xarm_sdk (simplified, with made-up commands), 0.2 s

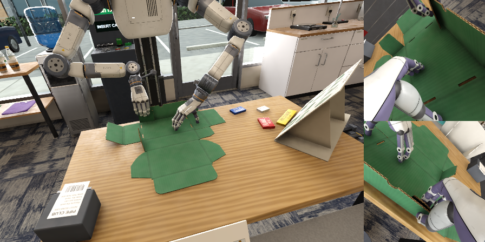R 283 -89 57, 0 0 -100, 100 7 0, 14, tips 15 33 123, 21 61 125, 4 64 125, -12 60 122, -28 62 110. L 404 86 15, 1 -3 -100, -2 100 -3, 96, tips 16 12 122, 21 -106 124, 4 -107 125, -13 -107 122, -28 -104 102. Base. Camera 1178 -124 528, -83 20 -53, 28 96 -7
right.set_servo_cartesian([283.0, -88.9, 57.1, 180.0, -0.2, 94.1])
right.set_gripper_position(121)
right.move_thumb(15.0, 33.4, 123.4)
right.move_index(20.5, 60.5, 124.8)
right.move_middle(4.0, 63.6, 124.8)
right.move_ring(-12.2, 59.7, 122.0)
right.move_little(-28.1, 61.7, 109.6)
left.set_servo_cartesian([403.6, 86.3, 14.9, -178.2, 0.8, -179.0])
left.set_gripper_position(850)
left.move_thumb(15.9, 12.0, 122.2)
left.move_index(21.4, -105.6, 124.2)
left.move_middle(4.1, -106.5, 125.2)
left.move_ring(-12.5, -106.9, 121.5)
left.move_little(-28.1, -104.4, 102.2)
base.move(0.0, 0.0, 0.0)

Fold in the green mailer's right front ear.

right.set_servo_cartesian([294.2, -89.0, 84.8, 180.0, -0.2, 94.1])
right.set_gripper_position(99)
right.move_thumb(14.9, 35.1, 122.3)
right.move_index(20.5, 61.9, 123.7)
right.move_middle(4.1, 65.0, 123.7)
right.move_ring(-12.2, 62.7, 122.0)
right.move_little(-28.1, 65.2, 109.6)
left.set_servo_cartesian([400.9, 90.2, -1.1, -178.9, 0.1, -179.1])
left.set_gripper_position(778)
left.move_thumb(16.3, 8.2, 122.9)
left.move_index(21.5, -105.2, 124.7)
left.move_middle(3.3, -104.4, 126.8)
base.move(0.0, -0.1, 0.0)
